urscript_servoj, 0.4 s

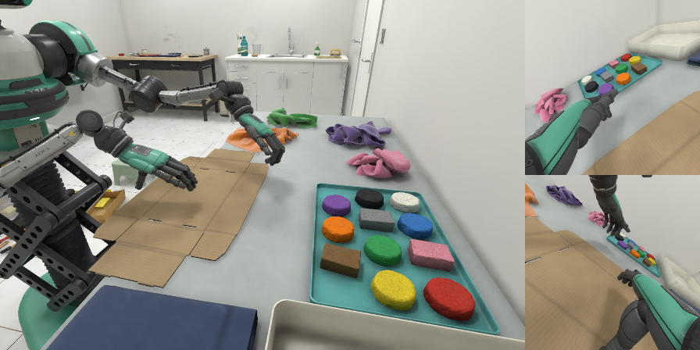R joints 35 31 -42 118 15 -78 48, 510 -69 870, 13 11 -98, 99 8 14, 96, tips 15 -31 112, 21 123 112, 4 125 114, -13 125 109, -29 119 90. L joints 68 3 -28 47 37 -61 10, 723 45 905, -2 -29 -96, -98 20 -4, 0, tips 62 -98 79, 23 -82 107, 4 -89 114, -14 -81 107, -32 -73 95. Torso joints 243. Base. Camera 879 -609 1228, -18 86 -47, 98 21 0
servoj([0.6027, 0.5464, -0.7405, 2.0605, 0.2576, -1.3567, 0.8463]) # right
rq_move(0) # right
set_thumb([0.015, -0.031, 0.112]) # right
set_index([0.021, 0.123, 0.112]) # right
set_middle([0.004, 0.125, 0.114]) # right
set_ring([-0.013, 0.125, 0.109]) # right
set_little([-0.029, 0.119, 0.090]) # right
servoj([1.1802, 0.0591, -0.4828, 0.8166, 0.6452, -1.0707, 0.1698]) # left
rq_move(255) # left
set_thumb([0.062, -0.098, 0.079]) # left
set_index([0.023, -0.082, 0.107]) # left
set_middle([0.004, -0.089, 0.114]) # left
set_ring([-0.014, -0.081, 0.107]) # left
set_little([-0.032, -0.073, 0.095]) # left
set_torso([0.243])
set_base([0.000, 0.000, 0.0000])

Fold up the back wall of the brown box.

servoj([0.5758, 0.5508, -0.7485, 2.0500, 0.2338, -1.3184, 0.8554]) # right
set_index([0.021, 0.124, 0.112]) # right
set_little([-0.030, 0.120, 0.089]) # right
set_thumb([0.064, -0.096, 0.080]) # left
set_index([0.023, -0.081, 0.105]) # left
set_middle([0.004, -0.085, 0.111]) # left
set_ring([-0.013, -0.078, 0.106]) # left
set_little([-0.032, -0.069, 0.092]) # left
